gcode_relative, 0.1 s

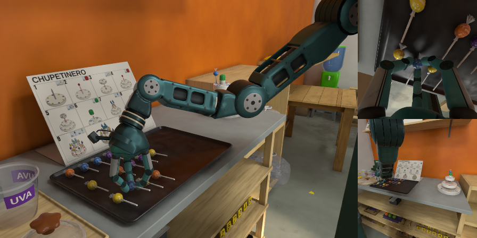R 223 572 853, 1 0 -100, 29 -96 0, 19, tips 0 -18 153, 16 9 152, -15 8 152. Base. Camera -361 793 1237, 80 -50 -33, -53 -85 -1

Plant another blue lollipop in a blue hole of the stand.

G91 G1 X10.4 Y-13.7 Z11.8 A1.4 B-3.0 C0.0 S3.6
